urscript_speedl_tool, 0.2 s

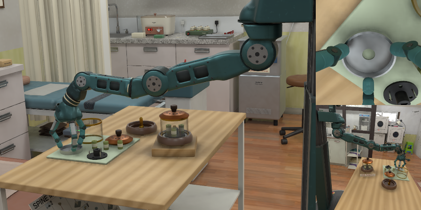R -335 549 1687, 0 100 0, 99 0 -12, 64, tips 0 -39 152, 37 21 152, -34 20 152. Base. Camera 1385, -1 24 97, 100 4 0

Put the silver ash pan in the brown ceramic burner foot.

speedl(in_tool([0.001, 0.001, -0.004, 0.00, 0.00, 0.00]), a=5)
rq_move(170)
set_thumb([0.000, 0.018, -0.004])
set_index([-0.021, -0.009, -0.005])
set_middle([0.018, -0.011, -0.005])
set_base([0.000, 0.000, 0.00])
